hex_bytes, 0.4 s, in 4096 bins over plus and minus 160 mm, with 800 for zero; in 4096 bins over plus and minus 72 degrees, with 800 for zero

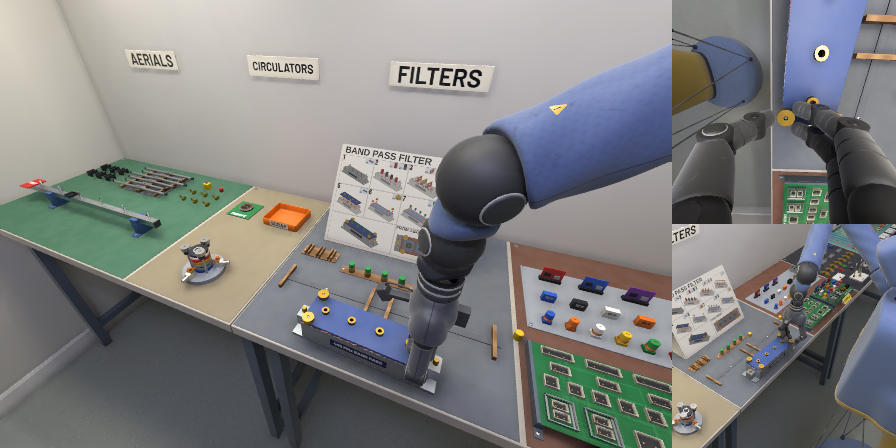R 142 489 294, 0 100 0, 42 0 91, 20, tips 0 -22 177, 15 20 178, -15 21 178. Camera 578, 0 57 82, 100 0 0

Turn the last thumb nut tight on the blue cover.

7FB7FA81B802801716FFF8008397EC8007CD7F78007C87F4
